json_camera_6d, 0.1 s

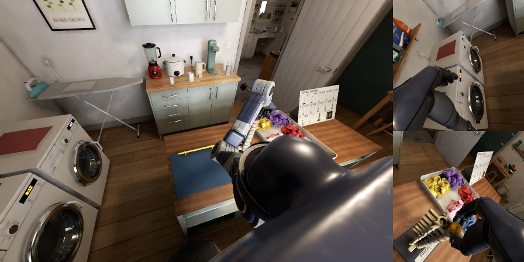R 341 -78 725, -1 71 70, 79 -43 44, 22, tips 14 30 124, 24 68 125, 7 65 125, -10 40 63, -21 39 57. L -564 153 219, 0 71 70, 64 54 -55, 96, tips 15 12 123, 21 -106 124, 4 -106 125, -13 -107 122, -28 -104 102. Base. Head -40 45. Camera 1626, 0 -71 -70
{"right": {"position": [0.341, -0.078, 0.725], "rotation": [-0.615, -0.559, 0.555, 0.788, -0.428, 0.442], "gripper": 0.022, "thumb": [0.014, 0.030, 0.124], "index": [0.024, 0.068, 0.125], "middle": [0.007, 0.065, 0.125], "ring": [-0.010, 0.040, 0.063], "little": [-0.021, 0.039, 0.057]}, "left": {"position": [-0.564, 0.153, 0.219], "rotation": [0.765, -0.454, 0.457, 0.644, 0.536, -0.545], "gripper": 0.096, "thumb": [0.015, 0.012, 0.123], "index": [0.021, -0.106, 0.124], "middle": [0.004, -0.106, 0.125], "ring": [-0.013, -0.107, 0.122], "little": [-0.028, -0.104, 0.102]}, "base": [0.000, 0.000, 0.000], "head": [-0.700, 0.779]}

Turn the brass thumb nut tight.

{"right": {"position": [0.340, -0.077, 0.725], "rotation": [-0.303, -0.673, 0.675, 0.953, -0.212, 0.217], "gripper": 0.005, "thumb": [0.016, 0.036, 0.122], "index": [0.024, 0.064, 0.124], "middle": [0.006, 0.062, 0.123], "ring": [-0.010, 0.040, 0.061], "little": [-0.020, 0.040, 0.055]}, "left": {"position": [-0.565, 0.153, 0.219], "rotation": [0.765, -0.454, 0.457, 0.644, 0.537, -0.544], "gripper": 0.096, "thumb": [0.015, 0.012, 0.123], "index": [0.021, -0.106, 0.124], "middle": [0.004, -0.106, 0.125], "ring": [-0.013, -0.107, 0.122], "little": [-0.028, -0.104, 0.102]}, "base": [0.000, 0.000, 0.000], "head": [-0.699, 0.779]}
